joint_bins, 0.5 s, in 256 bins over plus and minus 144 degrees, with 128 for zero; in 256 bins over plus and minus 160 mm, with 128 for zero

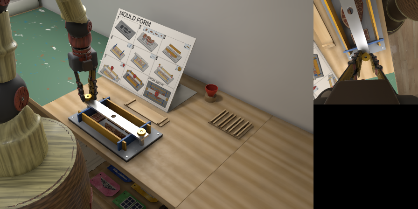R joints -72 9 41 105 0 25 135, 170 427 81, 0 0 -100, -90 -44 0, 27. Torso joints 255. Base. Camera 319 -649 834, 8 79 -60, 100 -10 1

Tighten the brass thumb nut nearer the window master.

128 128 128 128 129 128 151 71 128 128 128 128
